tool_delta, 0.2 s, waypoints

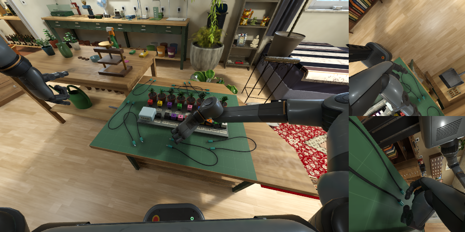R 12 495 318, -53 82 21, -57 -17 -80, 5, tips 17 31 108, 25 62 109, 6 44 75, -13 40 67. L -430 270 393, 19 57 80, 5 -82 57, 71, tips 17 13 122, 29 -105 123, 6 -43 75, -13 -40 67. Base. Head -1 47. Camera 527, 0 74 68, 100 0 0

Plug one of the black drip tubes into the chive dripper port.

R509501511500500500499t500500500i500500500m500500500r500500500 L500500500500500500501t500500500i500500500m500501501r500500500 B500500500
